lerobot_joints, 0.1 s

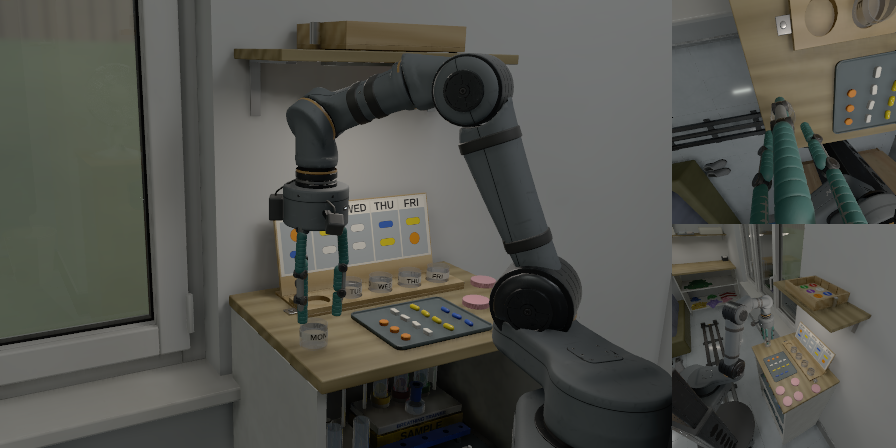R joints 58 -47 14 97 -23 81 -21, 474 -199 864, 1 -1 -100, -22 -98 1, 56. Torso joints 565. Base. Camera 183 742 1253, 26 -93 -25, -96 -27 2
{"j1.pos": 58.3, "j2.pos": -47.3, "j3.pos": 14.5, "j4.pos": 97.0, "j5.pos": -23.3, "j6.pos": 80.7, "j7.pos": -21.4, "grip.pos": 44, "t1.pos": 565.3, "forward.pos": 0.0, "left.pos": 0.0, "turn_left.pos": 0.0}

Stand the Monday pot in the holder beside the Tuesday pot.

{"j1.pos": 58.1, "j2.pos": -47.4, "j3.pos": 14.4, "j4.pos": 97.2, "j5.pos": -22.9, "j6.pos": 80.7, "j7.pos": -21.4, "grip.pos": 44, "t1.pos": 565.3, "forward.pos": 0.1, "left.pos": 0.2, "turn_left.pos": 0.0}
